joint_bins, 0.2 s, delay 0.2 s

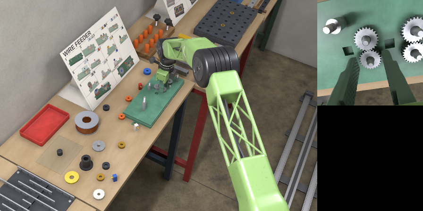R joints 15 64 62 0 53 -49, 1064 -267 36, 0 0 -100, 56 -83 0, 36. Torso joints 717. Base. Camera -18 574 1352, 55 -42 -72, -53 -85 9

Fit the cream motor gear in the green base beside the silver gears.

123 115 147 128 122 139 136 128 128 128 128
